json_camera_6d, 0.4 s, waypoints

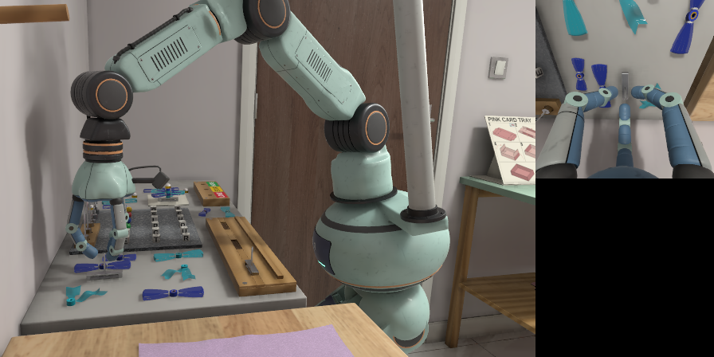R -269 117 720, -5 98 19, -22 17 -96, 23, tips 0 -20 146, 17 10 146, -17 10 146. Base. Camera 314, 4 -98 -19
{"arm": {"position": [-0.269, 0.117, 0.720], "rotation": [0.974, 0.087, -0.207, -0.220, 0.172, -0.960], "gripper": 0.023, "thumb": [0.000, -0.020, 0.146], "index": [0.017, 0.010, 0.146], "middle": [-0.017, 0.010, 0.146]}, "base": [0.000, 0.000, 0.000]}

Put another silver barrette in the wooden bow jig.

{"arm": {"position": [-0.272, 0.133, 0.721], "rotation": [0.979, 0.083, -0.184, -0.196, 0.174, -0.965], "gripper": 0.024, "thumb": [0.000, -0.020, 0.147], "index": [0.018, 0.010, 0.147], "middle": [-0.018, 0.010, 0.147]}, "base": [0.000, 0.000, 0.000]}
